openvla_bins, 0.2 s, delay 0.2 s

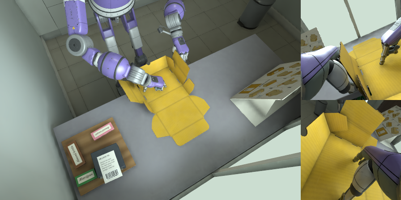R 27 -66 1046, -2 42 91, 97 -21 12, 73, tips 15 -14 122, 15 106 124, 6 43 74, -10 40 66. L 150 -206 1046, -5 72 69, -52 -61 59, 27, tips 15 -18 124, 15 -77 125, 6 -43 74, -10 -40 66. Base. Camera 935, 3 -42 -91

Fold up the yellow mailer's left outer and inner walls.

128 128 128 128 128 128 154 128 128 128 128 128 128 128 128 128 128 128 128 115 137 129 128 137 148 79 127 129 128 128 128 128 128 128 128 128 128 128 128 128 128
